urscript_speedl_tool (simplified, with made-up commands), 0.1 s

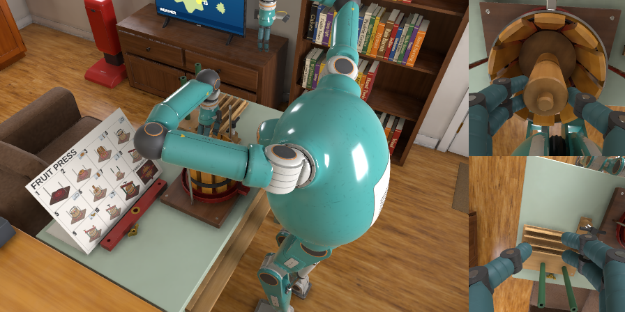R 119 763 1347, 0 100 -1, -23 -1 -97, 32, tips 0 -25 146, 12 24 146, -12 25 147. L -79 907 971, -1 100 -2, 47 2 88, 38, tips 0 28 145, 12 -27 147, -12 -27 146. Base. Camera 1129, 0 71 70, 100 0 0

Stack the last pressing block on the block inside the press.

right: speedl(in_tool([0.000, 0.000, 0.000, 0.00, 0.00, 0.00]), a=5)
right: rq_move(189)
right: set_thumb([0.000, 0.000, 0.000])
right: set_index([0.000, 0.000, 0.000])
right: set_middle([0.000, 0.000, 0.000])
left: speedl(in_tool([0.001, 0.002, 0.024, 0.00, 0.00, 0.00]), a=5)
left: rq_move(208)
left: set_thumb([0.000, 0.000, 0.000])
left: set_index([0.000, 0.000, 0.000])
left: set_middle([0.000, 0.000, 0.000])
set_base([0.000, 0.000, 0.00])
